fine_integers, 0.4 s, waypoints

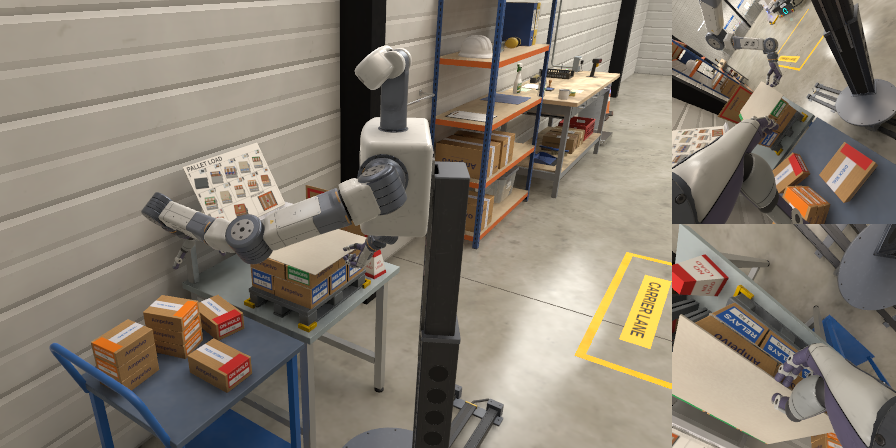R 209 -389 244, 86 -48 -17, -15 8 -98, 16, tips 15 31 124, 24 62 126, 6 62 125, -10 40 66, -21 40 60. L 607 58 430, 10 -8 -99, 72 70 2, 96, tips 15 28 114, 21 -121 114, 4 -122 115, -13 -122 112, -28 -118 91. Base. Camera 39 1450 1202, 10 -91 -41, -99 -11 -1
20917,-38915,24421,-10182,17281,-14503,1566,1487,3130,12415,2361,6197,12578,643,6196,12497,-960,3993,6592,-2106,3954,5955,60669,5814,42994,11772,27810,-501,9600,1507,2809,11405,2099,-12109,11429,372,-12215,11507,-1294,-12240,11164,-2846,-11831,9113,0,0,0

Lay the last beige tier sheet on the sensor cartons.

23082,-40283,24421,-10218,17288,-14517,1583,1484,3149,12382,2359,6203,12577,646,6211,12503,-965,3993,6550,-2178,3962,5906,60684,5806,42920,11780,27827,-410,9600,1471,2735,11440,2091,-12082,11406,378,-12250,11535,-1286,-12200,11210,-2824,-11857,9110,-6,5,6
